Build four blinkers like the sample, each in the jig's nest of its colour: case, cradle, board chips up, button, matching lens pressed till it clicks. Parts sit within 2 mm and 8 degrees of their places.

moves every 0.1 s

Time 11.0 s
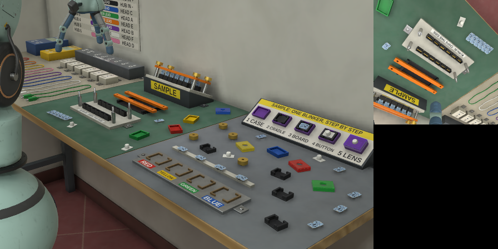C521 R434566582500600500424500565142t500418647i571541647m429541647e422469503

hold
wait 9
B503503496
B512509485
B522517471
B530524461
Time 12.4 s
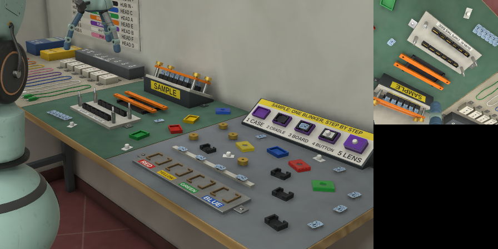C521 R441566588500600501428500569142t500418647i571541647m429541647e423469508

B534526457
B531524461
B524518470
B513510483
hold
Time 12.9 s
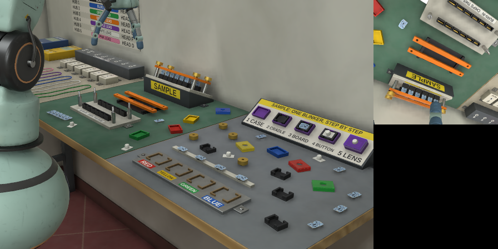C521 R455567601500600500436500577142t500418647i571541647m429541647e429469525

hold
hold
hold
hold
hold
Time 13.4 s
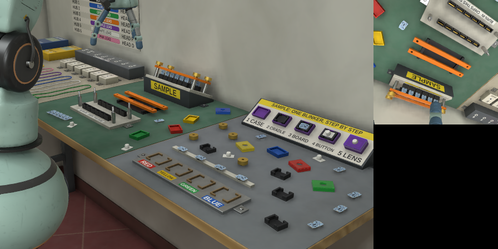C521 R455567600500600500436500577142t500418647i571541647m429541647e429469524

hold
R502503499500501500500t500507500i494497500m506497500
R505507497500502500500t500512500i490494500m510494500
R508511495500503500500t500511500i490494500m510494500
R510514494500504500500t500509499i491495499m509495499
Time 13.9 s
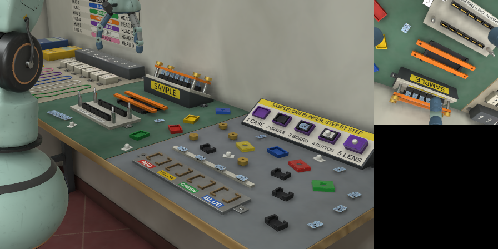C521 R457570599500600500439500579124t500430647i560535647m440535647e430469525

R511516494500504500500t500506500i491495500m509495500
R512517492500504500500t500505500i490495500m510495500
R513517492500505500500t500505500i490494500m510494500
R513517492500505500500t500507500i490494500m510494500
R512518493500505500500t500508500i490494500m510494500
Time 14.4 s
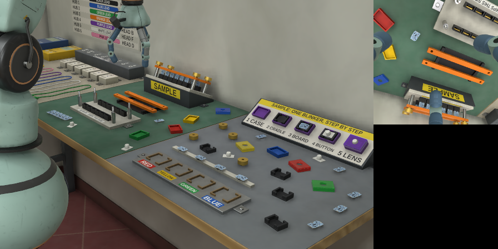C521 R464579595500600500446499584095t500440647i546527647m454527647e433471527

R513518493500505499500t500508500i490494499m510494499
R513517492500504499500t500508500i490494495m510494495
R513517492500504500500t500508500i490494491m510494491
R512518492500505500500t500509500i489494487m511494487
R512518493500505500500t500511496i496498494m504498494
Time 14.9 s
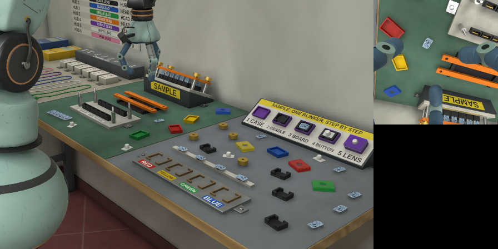C521 R471589591500600500453500588061t500453647i529517636m471517636e437474529

R512517493500505500500t500512492i496498495m504498495
R513517492500505500500t500512489
R513517492500505500500t500512491i496497498m504497498
R512518492500505499500t500519494i482490489m518490489
R512518493500505499500t500499500i500500499m500500499
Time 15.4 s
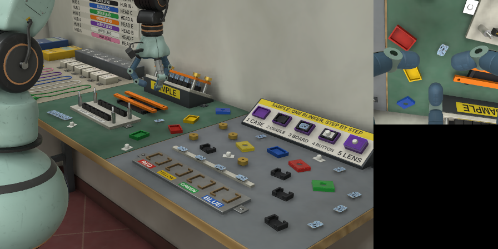C521 R478599586500600500462500592030t500475634i519511629m481511629e442477532

R513518493500504500500t500499498i501500500m499500500
R513518492500505500500t500493498i509505504m491505504
R513517493500505500500i505503502m495503502
R513517492500505500500
R513517493500504499500
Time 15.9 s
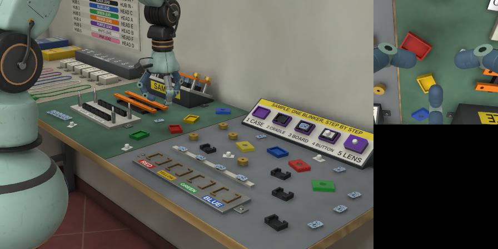C521 R485608582500600500470500595046t500469633i527515633m473515633e448481535

R512516492500504499500
R512515493500505500500
R512514493500505500500
R511513494500504500500
R508513495500503500500
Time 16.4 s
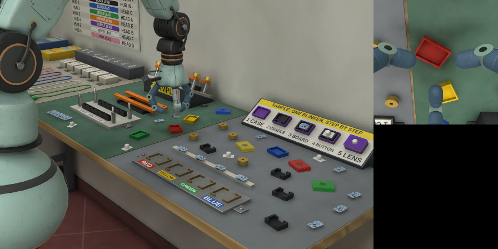C521 R491616579500600500478500597047t500468633i527516633m473516633e454486536

R506511496500502500500
R503507498
hold
hold
hold
R501509500500501500500
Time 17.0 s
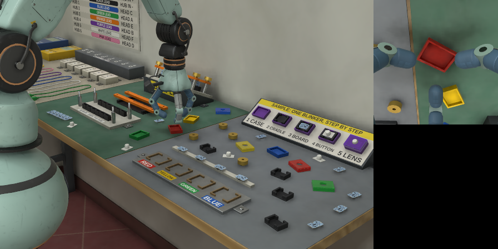C521 R492619578500600500479500598047t500468633i527516633m473516633e456488537

R502517500
R501518500
R500513500
R500509500
R500505501t500505500i495497500m505497500
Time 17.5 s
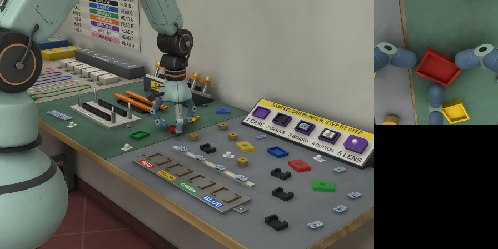C521 R493626578500600500480500598047t500469633i527516633m473516633e459493540

R500502500t500500501i499499499m501499499
Rt500502499i496498498m504498498
Rt500506500i496498500m504498500
hold
Ri501501501m499501501
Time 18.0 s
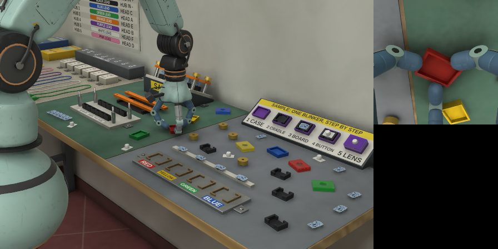C521 R493627578500600500480500598036t500475633i523513633m477513633e459493540

Rt500499500i499500500m501500500
Rt500500499i496498498m504498498
Rt500501499i495497498m505497498
R501500500
Rt500501499
hold
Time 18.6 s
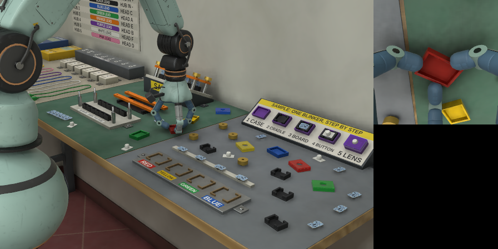C521 R493627578500600500480500598035t500476632i523512633m477512633e459493540

hold
R500493500
R499485498
R498477489500497499500
R496474476500493500500
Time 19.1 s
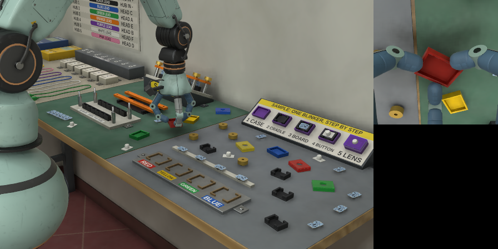C521 R492619575501600500477500597035t500476632i523512633m477512633e457489537

R494479458500489500500
R492489444500486500500
R491496437499484500500m505499498
R490500436499483500500
R490503437499483500500
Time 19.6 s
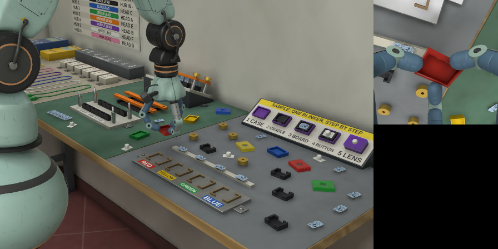C521 R488615544501600501451500587035t500476632i523512633m477512633e452477522

R490506440499484501500
R492509453499487501500
R495510468499491500500i495499498
R498507484
hold
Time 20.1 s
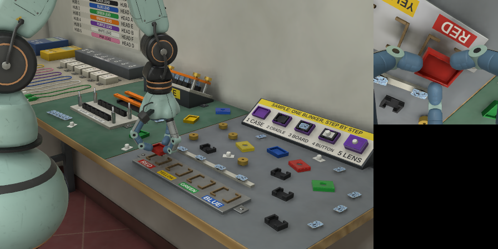C521 R485619525500600500437500578035t500476632i523512633m477512633e454475514

R500501500
hold
hold
R500502500
R499505500500499500500
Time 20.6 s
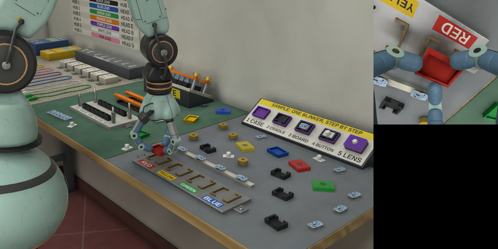C521 R485620525500600500437500577035t500476632i523512633m477512633e455476515

R499506500
R499506500
R499505500
R499505500
R500505500
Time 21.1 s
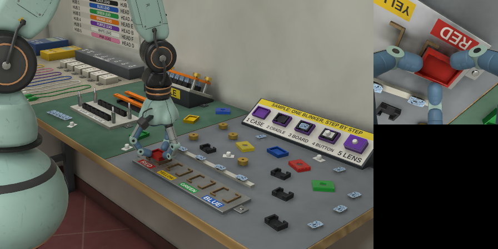C521 R484623525500600500436500577035t500476632i523512633m477512633e457478516

R500504500
R500504500
R500503500
R500503500t500500501
hold
